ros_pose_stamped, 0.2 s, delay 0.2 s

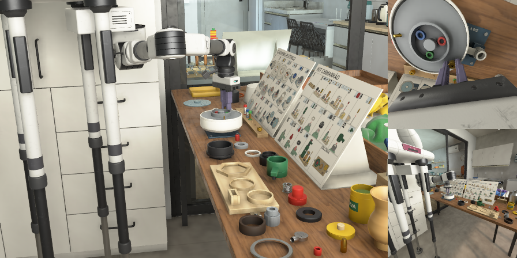R 562 -159 84, 1 0 -100, -18 98 -1, 16. Base. Camera -273 -1662 527, 40 87 -29, 90 -43 -3
pose: {position: {x: 0.5622, y: -0.1587, z: 0.0842}, orientation: {x: -0.090, y: 0.996, z: -0.002, w: 0.002}}
gripper: {position: 0.0159}
base: {forward: 0.0000, left: 0.0000, turn_left: 0.000}

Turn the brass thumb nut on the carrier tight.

pose: {position: {x: 0.5622, y: -0.1587, z: 0.0843}, orientation: {x: 0.361, y: 0.932, z: -0.002, w: 0.000}}
gripper: {position: 0.0087}
base: {forward: -0.0002, left: 0.0000, turn_left: 0.000}
